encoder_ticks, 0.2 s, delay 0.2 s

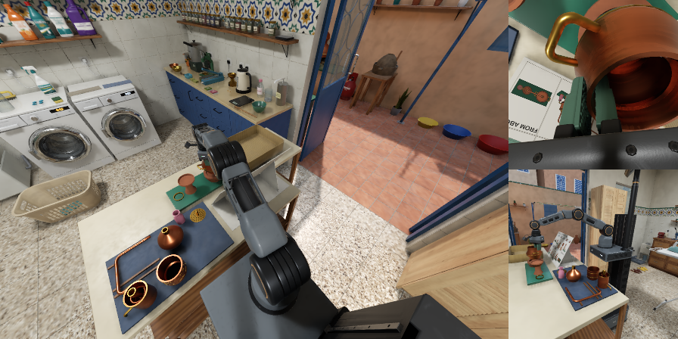R joints 8 60 52 0 68 -57, 668 -88 993, 0 0 -100, 75 -66 -1, 9. Torso joints 584. Base. Camera 5 118 1613, 55 -42 -72, -61 -80 0
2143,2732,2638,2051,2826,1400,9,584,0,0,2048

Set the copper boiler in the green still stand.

2141,2733,2643,2049,2817,1403,0,585,0,0,2048
